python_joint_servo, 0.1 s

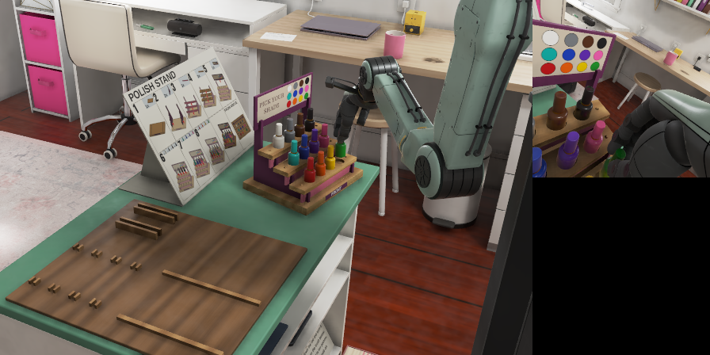R joints 80 2 104 -4 -65 26, 186 -531 138, 21 -9 -97, -21 -98 5, 6, tips 20 43 148, 31 66 150, 9 68 150, -13 52 67. Torso joints 706. Base. Camera 480 900 803, -6 -87 -48, -100 6 2
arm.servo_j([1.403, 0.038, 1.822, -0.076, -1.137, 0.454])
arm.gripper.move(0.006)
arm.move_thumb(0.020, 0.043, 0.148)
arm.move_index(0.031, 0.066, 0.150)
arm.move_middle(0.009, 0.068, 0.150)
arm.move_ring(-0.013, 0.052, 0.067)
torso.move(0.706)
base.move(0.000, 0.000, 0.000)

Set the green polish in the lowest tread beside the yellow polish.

arm.servo_j([1.399, 0.033, 1.810, -0.083, -1.117, 0.461])
arm.gripper.move(0.000)
arm.move_thumb(0.022, 0.052, 0.146)
arm.move_index(0.030, 0.060, 0.148)
arm.move_middle(0.008, 0.062, 0.147)
base.move(0.000, 0.000, -0.001)
